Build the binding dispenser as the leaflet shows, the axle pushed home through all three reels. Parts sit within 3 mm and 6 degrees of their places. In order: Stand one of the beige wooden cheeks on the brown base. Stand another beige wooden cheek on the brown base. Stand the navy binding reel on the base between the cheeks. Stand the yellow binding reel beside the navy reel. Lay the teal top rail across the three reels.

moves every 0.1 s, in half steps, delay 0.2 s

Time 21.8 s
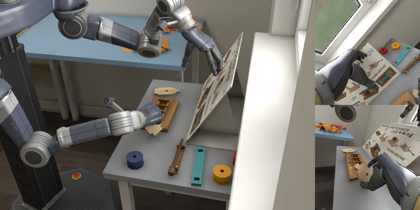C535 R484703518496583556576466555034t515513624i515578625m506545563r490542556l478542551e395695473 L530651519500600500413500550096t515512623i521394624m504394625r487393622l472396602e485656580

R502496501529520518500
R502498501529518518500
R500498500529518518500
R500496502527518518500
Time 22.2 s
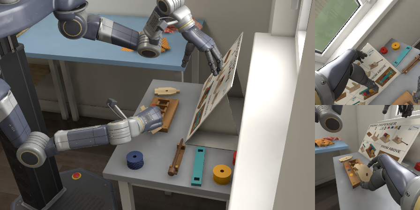C535 R485701519496568573587467536034t515513624i515578625m506545563r490542556l478542551e391697474 L530651519500600500413500550096t515512623i521394624m504394625r487393622l472396602e485656580

R500496502527518518500
R500496502529518518500
R501498504529520518500
R501498504527520516500
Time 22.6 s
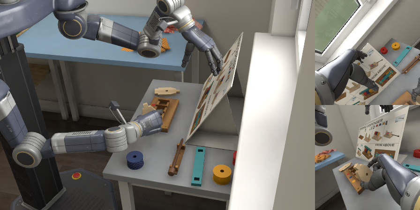C535 R485700520498551586595474517034t515513624i515578625m506545563r490542556l478542551e387698476 L530651519500600500413500550096t515512623i521394624m504394625r487393622l472396602e485656580

R501498504527518516500
R499498504529518518500
R499498504529518518500
R499498504529518518500
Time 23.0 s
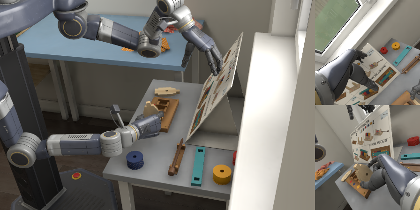C535 R486699521506532595599485499034t515513624i515578625m506545563r490542556l478542551e381700477 L530651519500600500413500550096t515512623i521394624m504394625r487393622l472396602e485656580

R499498504529518518500
R501498504527518516500
R499500504522514513500
R499500504517512510500
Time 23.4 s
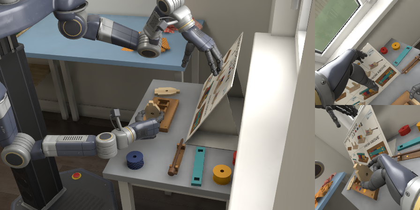C535 R487698522516511598599501483034t515513624i515578625m506545563r490542556l478542551e375701478 L530651519500600500413500550096t515512623i521394624m504394625r487393622l472396602e485656580

R501500506510508506500
R501498506505502503500
R501500504
R500502502500500500500
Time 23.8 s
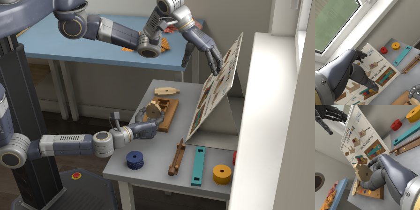C535 R488698523525500597596512475034t515513624i515578625m506545563r490542556l478542551e372701479 L530651519500600500413500550096t515512623i521394624m504394625r487393622l472396602e485656580

R499500502
hold
hold
hold
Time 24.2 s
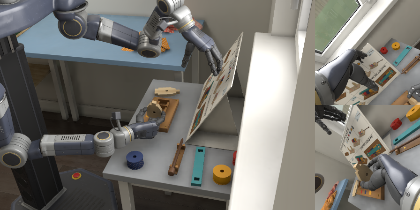C535 R489699524525500597596513475034t515513624i515578625m506545563r490542556l478542551e373701479 L530651519500600500413500550096t515512623i521394624m504394625r487393622l472396602e485656580

R499512504
R502524508500500502500
R501518506
R498508500
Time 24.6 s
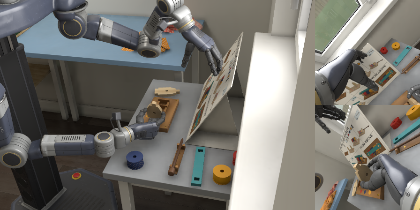C535 R489701525525500597596513475034t515513624i515578625m506545563r490542556l478542551e373701479 L530651519500600500413500550096t515512623i521394624m504394625r487393622l472396602e485656580

R495504497
R496502493498500500500
R499500496494500501500
R500498502488498503500
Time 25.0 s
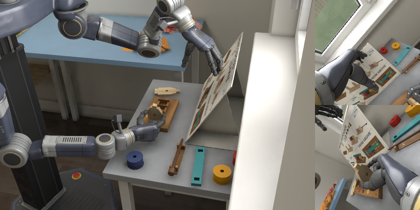C535 R489703525525500597596514475034t515513624i515578625m506545563r490542556l478542551e373701479 L530651519500600500413500550096t515512623i521394624m504394625r487393622l472396602e485656580

R502496508482498502500
R501494512477498499500
R498496515474498496500
R496500516471498493500
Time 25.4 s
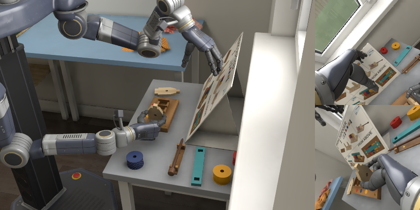C535 R490703526524511597596512475034t515513624i515578625m506545563r490542556l478542551e374701479 L530651519500600500413500550096t515512623i521394624m504394625r487393622l472396602e485656580

R495500512480498495500
R497500505493500498500
hold
R498498499
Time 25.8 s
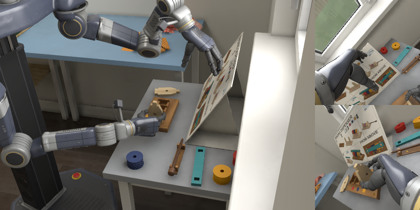C535 R489704529523526594597505475034t515513624i515578625m506545563r490542556l478542551e375701479 L530651519500600500413500550096t515512623i521394624m504394625r487393622l472396602e485656580

R498498499500500498500t501515498i501486498r500501500
R497502503491500498500t500505500i500495500
R493506506484498496500t500499500i500501500r500499500
R495506505487498497500t500498500i500502500r500499500
R497504503t500497500i500503500
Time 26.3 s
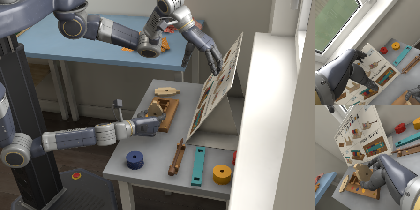C535 R489704529523528593597503475035t515512624i515579625m506545563r490543556l478542551e374701479 L530651519500600500413500550096t515512623i521394624m504394625r487393622l472396602e485656580

Rt500496500i500504500
Rt500489500i500512500m500499505r500500503l500498504
Rt500491500m500498507r500499503l500499503
Rm500498507r500499507l501498506
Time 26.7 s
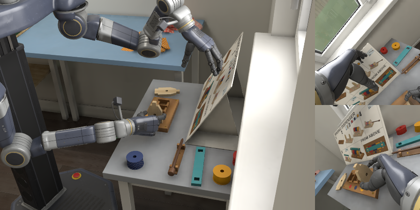C535 R489705530523533592597501475040t515509624i515582625m506545563r490542556l478542551e375701479 L530651519500600500413500550096t515512623i521394624m504394625r487393622l472396602e485656580

Rm500500506l500499503
Ri500501500m500500505l500500503
Rr500500502l500500502
Rr500500502
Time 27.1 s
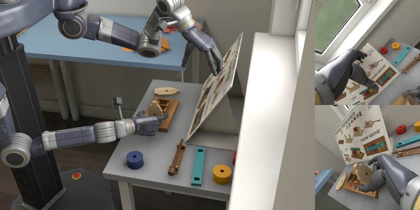C535 R489706530523533592597501475053t515500624i515593625m506543571r490540562l478540556e374701479 L530651519500600500413500550096t515512623i521394624m504394625r487393622l472396602e485656580

Rr500500502
Rl501500501 Li499500500m500508500r500502501
Li497500500m500530494r500525500l501510505
Li495500500m501553474r501555484l504540505
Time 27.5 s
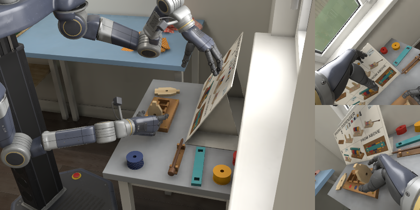C535 R489706530523533592597501475053t515500624i515593625m506543574r490540565l478539558e374701479 L530651519500600500413500550096t515512623i521394624m504394625r487393622l472396602e485656580

Li495500500m502551453r502559458l507562483
Lm502530457r502538446l506552457
Lm501509475r502513462l503524456
Lr501501485l500502474
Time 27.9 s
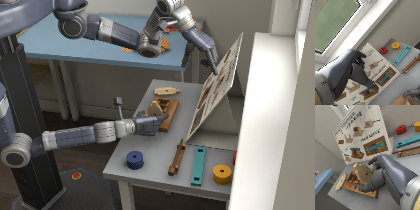C535 R489706530523533592597501475053t515500624i515593625m506543574r490541566l479540559e374701479 L530651519500600500413500550073t515512623i516395624m505453589r489455593l477451598e485656580

Lr500499497l500499493
Lr500500498l501500498
Ll501500498
Lr500500499
hold
R497496497 L497500503t500495502i500510502l500500499
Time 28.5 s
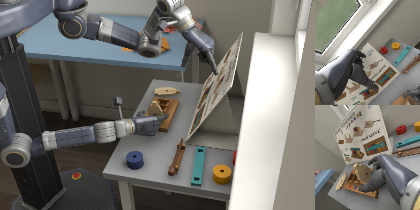C535 R489706530523533592597501475053t515500624i515593625m506543574r490541566l479540559e375701479 L530651519500600500413500550072t515512623i515395624m506456575r490460566l479461561e485656580

R493484487 L490504517500502500500t500488502
R487468470 L484510535497506505500t500489501i500509501
R477454450 L476520555494516510500t500495500i500504500
R467446432 L474530568491524515500t500498500e467536551
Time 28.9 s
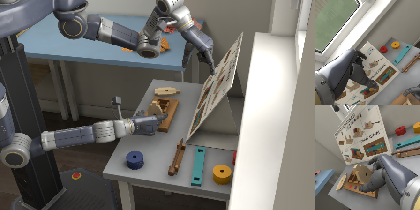C535 R488704529523533592597501476053t515500624i515593625m506543574r490541566l479540559e374701478 L529652520500600500414500550062t515507624i515402625m506456575r490460566l479461560e484657581

R456450422 L473536573490528517500t500497500i500505500m500500499e462526571
R449458420 L471538575490528517500t500490501i500511501m500500497r500500497l500500498e457516578
R447468420 L471542575490528519500t500498500i500503500m500500499r500500499l500499500e455510575
R448476424 L473544573490530519500t500502500i500495500m500500501r500500501l500500501e455508567
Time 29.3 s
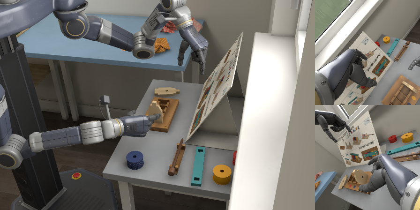C535 R480693513523533591597501475053t515500624i515593625m506543574r490541566l479540559e369701478 L523659536488599494425495566051t515499625i515409625m506456574r490460566l479461560e477664593

R459484442 L474546570490530519500i500493499l500500501e456502562
R473490464 L474548570490528519500e459496558
R486496483 L474548570490528519500e461492551
L472550569490530519500e464484548
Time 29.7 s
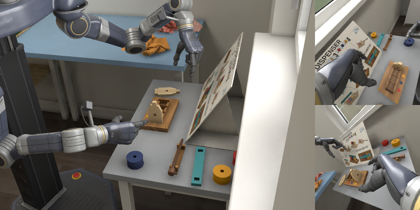C535 R471688499523533591597501475053t515500624i515593625m506543574r490541566l479540559e364701479 L516669552472596491442491581052t515499625i515407625m506456574r490460566l478461560e467666608

L474552568490530517500e470474546
L475552568490528517500e478468543
L475554566492528516500e488472528
L475556564492530516500e498472519
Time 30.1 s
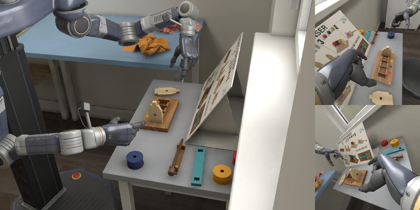C535 R470688497523533592597501475053t515500624i515593625m506543574r490541566l479540559e364701479 L510681568457590491463491593052t515499625i515407625m506456574r490460566l478461560e459663619

L475560560490530519500e507466513
L477562557490528519500e517466504
L479564550492528516500e526484487
L483562541493526512500e531504474
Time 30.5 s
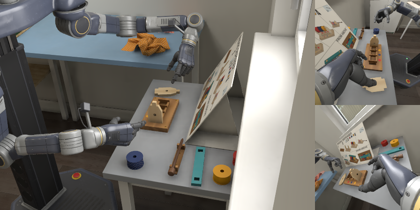C535 R470688497523533592597501475053t515500624i515593625m506543574r490541566l479540559e364702479 L505694582443582496485495599052t515499625i515407625m506456574r490460566l478461560e458656625

L490550525494518510500e526510471
L493534512497510505500e518508479
L495516503
hold
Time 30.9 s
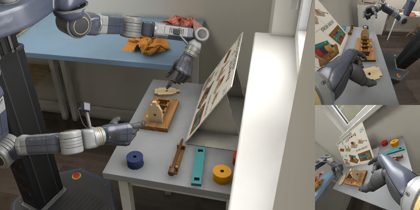C535 R470688497523533592597501475053t515500624i515593625m506543574r490541566l479540559e364701479 L502706590436577501501500600052t515499625i515407625m506456574r490460566l478461560e463655621

hold
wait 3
L500498498
hold
hold
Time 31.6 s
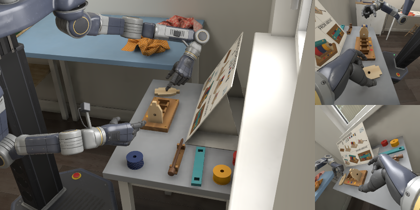C535 R470688497523533592597501475053t515500624i515593625m506543574r490541566l479540559e364701479 L502707590436577501502500600052t515499625i515407625m506456574r490460566l478461560e464656620

L498500500t500502499i500502500
L500520500t500498499i500506500
L500540500500500502500t500497499i500507500
L500542500t500494500i500506500
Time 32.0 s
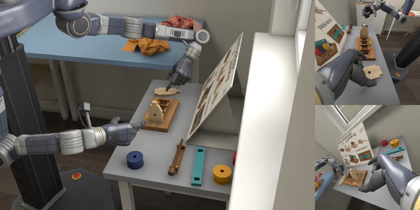C535 R470688497523533592597501475053t515500624i515593625m506543574r490541566l479540559e364701479 L502708590436577501502500600053t515500624i515408625m506456574r490460566l478461560e464656619

L498534500t500494500i500506500
L498524500t500493500i500506500
L498516499t500494500i500506500
L498506499t500495500i500505500
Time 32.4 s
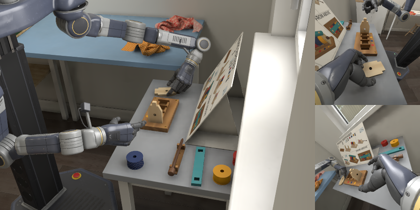C535 R470688497523533592597501475053t515500624i515593625m506543574r490541566l479540559e364701479 L502717590435576501502500600042t515493624i515417625m506456574r490460566l478461560e466658615

Lt499495500i500505500
hold
Lt499497500i500503500
Lt500490500i501510499m500500498r500500498l501500498
Lt500483498i501517497m500500497r500500497
Lt500481498i501518497m500500497l501500497
Lt499480497i501519497m500500497r500500497
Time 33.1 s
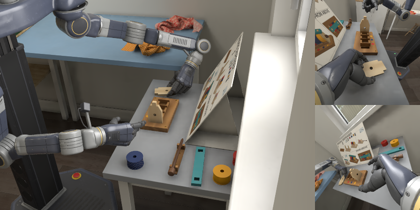C535 R470688497523533592597501475053t515500624i515593625m506543574r490541566l479540559e364701479 L502718590435576501502500600034t516488624i516422625m506456573r490460565l479461559e467659614

Lt500480497m500500497r500500497l501500497
L498498499i502519497m500500497r500500497
L497482497m500500497r500500497l500500498
L495460489m500500497r500500497l500500498
L496444474503498495500e482486529
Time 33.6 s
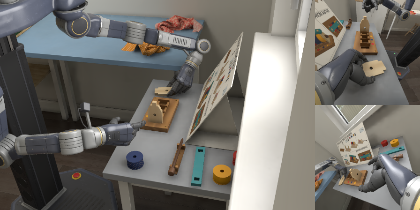C535 R470688497523533592597501475053t515500624i515593625m506543574r490541566l479540559e364701479 L502718590435576501502500600033t516487624i515422625m506456569r490460561l479461555e467659614

L493442463506492492500i501520496m500500497r500499498l500499498e475488533
L492458469511484487500e463494536
L494476483516480482500e455498536
L495486489519476479500m500499498r499499499l500499499e453500534
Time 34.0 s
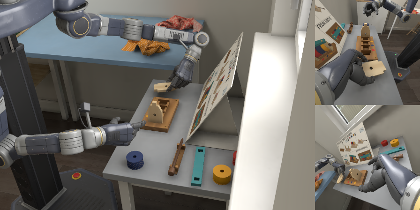C535 R470688497523533592597501476053t515500624i515593625m506543574r490541566l479540559e364702479 L502708585437578502500497600033t515487624i515422625m506456565r491460558l479460553e463657620

L495488489519476479500e454498532
L493488489518476479500
L493488489517476477500r500499499l500499499
L493488489519476477500
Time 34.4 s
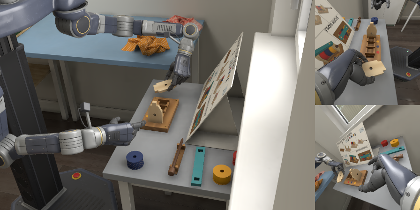C535 R470688497523533592597501476053t515500624i515593625m506543574r490541566l479540559e364701479 L502705582449586504482485597033t515487624i514422625m506455563r490459557l478459551e453656628

L495488489519478479500
L495488489519478479500
L495490487519476479500
L493490487519476477500
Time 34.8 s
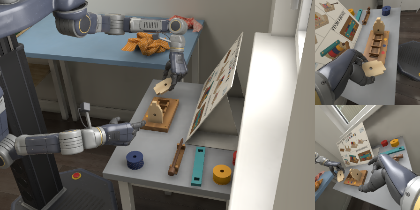C535 R470688497523533592597501476053t515500624i515593625m506543574r490541566l479540559e364702479 L501703580463593509462476589033t515487624i514422625m506455562r490458556l478458551e444656632

L493490489519478477500e480488511
L495490489519478479500
L495490487519476479500
L495490487519476479500
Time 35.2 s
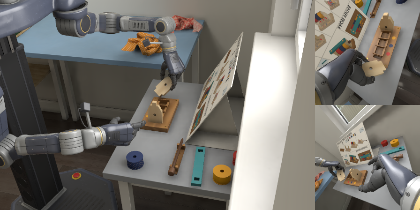C535 R470688497523533592597501476053t515500624i515593625m506543574r490541566l479540559e364701479 L501701578477596518442472577033t515487624i514422625m506455562r490458556l478458551e438655635

L495490487519478479500
L494492485519478479500
L494494485519476479500
L494492485519476479500
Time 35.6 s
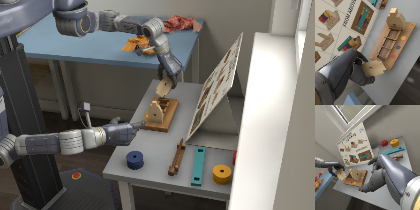C535 R470688497523533592597501475053t515500624i515593625m506543574r490541566l479540559e364701479 L501699576489595529425472561033t515487624i514422625m506455562r490458556l478458551e438653636

L497492486519476479500
L497494486519476479500
L497494486519478479500
L495494489516482482500
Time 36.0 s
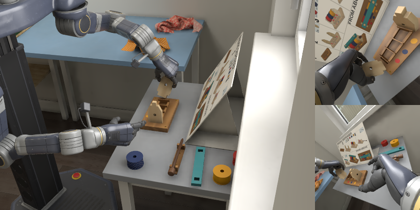C535 R470688497523533592597501475053t515500624i515593625m506543574r490541566l479540559e364701479 L501698573497591542412478542033t515487624i514422625m506455562r490458556l478458551e445654633

L496494491511486485500
L496496491508492492500
L498498490505496497500
L499500494
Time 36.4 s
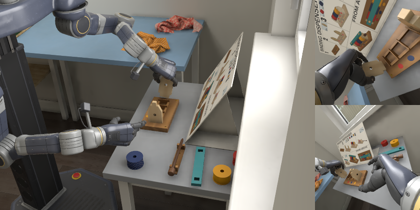C535 R470688497523533592597501475053t515500624i515593625m506543574r490541566l479540559e364701479 L500696571503585552405487527033t515487624i514422625m506455562r490458556l478458551e454656627

L497502497
L498502499
hold
hold
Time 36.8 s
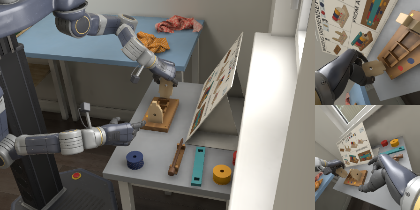C535 R470688497523533592597501475053t515500624i515593625m506543574r490541566l479540559e364701479 L500697570503584554404488525033t515487624i514422625m506455562r490458556l478458551e457657625

L495510489500502500500
L493518479500504502500e515504486
L496516483
L499508494
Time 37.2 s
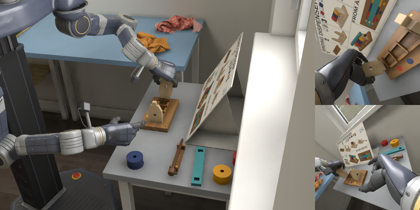C535 R470688497523533592597501475053t515500624i515593625m506543574r490541566l479540559e364701479 L500698569503584554404488526033t515487624i514422625m506455562r490458556l478458551e457657624

L499502502
L498500507
L498502500506502499500
L498502492511502495500
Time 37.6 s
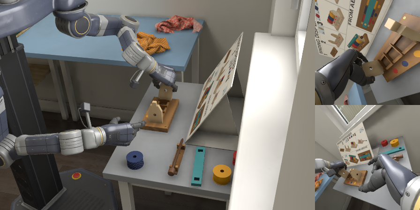C535 R470688497523533592597501475053t515500624i515593625m506543574r490541566l479540559e364701479 L500701567503584554405487527033t515487624i514422625m506455562r490458556l478458551e458658623

L497502486517502492500
L492504485520502491500
L488508484523502484500
L484510483522502480500
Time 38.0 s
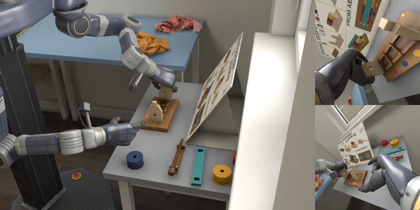C535 R470688497523533592597501475053t515500624i515593625m506543574r490541566l479540559e364701479 L500701566507580560405488527034t515487624i514422625m506455562r490458556l478458551e462658620

L487506489515502486500
L495500495505500495500
L498498500t500480497i503520497r500499500
hold
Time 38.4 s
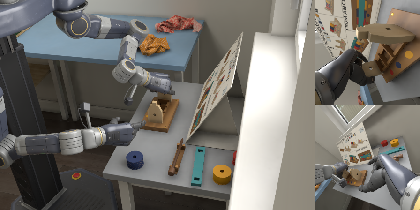C535 R470688497523533592597501475053t515500624i515593625m506543574r490541566l479540559e364701479 L498702564515569570404494527034t516487624i514422625m506455562r490458556l478458551e469659612

hold
hold
L495506497506502492500t500490499i501510499
L492512494511504487500t500501500i499500500
